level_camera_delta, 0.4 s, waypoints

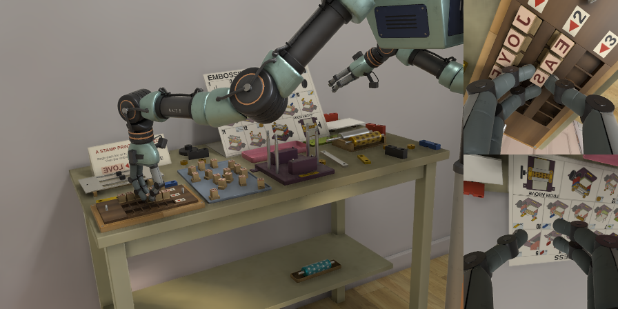R 339 274 1573, -57 58 59, -73 -1 -69, 29, tips 0 -24 146, 12 22 147, -12 22 147. L -244 439 1109, -3 100 9, 80 7 -59, 5, tips 0 12 145, 12 -14 147, -12 -6 145. Base. Camera 479, -2 30 95, 100 7 0

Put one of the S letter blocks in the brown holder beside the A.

R500500500500500500501t500500500i500500500m500500500 L500498500500500500502t500502500i500498500m500498500 B500500500
